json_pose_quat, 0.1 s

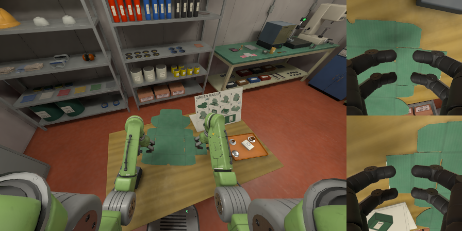R 448 -186 139, 0 0 -100, 0 100 0, 19, tips 18 -18 131, 18 17 131, -18 17 131, -18 -17 131. L 418 184 140, -1 0 -100, -1 100 0, 20, tips 18 18 131, 18 -18 130, -18 -18 130, -18 18 131. Base. Camera 111 2 821, 65 1 -76, 2 -100 0
{"right": {"position": [0.448, -0.186, 0.139], "rotation": [0.000, 0.000, -1.000, -0.001], "gripper": 0.019, "thumb": [0.018, -0.018, 0.131], "index": [0.018, 0.017, 0.131], "middle": [-0.018, 0.017, 0.131], "ring": [-0.018, -0.017, 0.131]}, "left": {"position": [0.418, 0.184, 0.140], "rotation": [0.003, 0.004, -1.000, 0.002], "gripper": 0.020, "thumb": [0.018, 0.018, 0.131], "index": [0.018, -0.018, 0.130], "middle": [-0.018, -0.018, 0.130], "ring": [-0.018, 0.018, 0.131]}, "base": [0.000, 0.000, 0.000]}

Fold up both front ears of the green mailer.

{"right": {"position": [0.438, -0.177, 0.114], "rotation": [0.002, 0.000, -1.000, -0.027], "gripper": 0.020, "index": [0.018, 0.018, 0.131], "middle": [-0.018, 0.018, 0.131], "ring": [-0.018, -0.018, 0.131]}, "left": {"position": [0.416, 0.198, 0.115], "rotation": [0.004, 0.004, -1.000, 0.024], "ring": [-0.018, 0.017, 0.131]}}
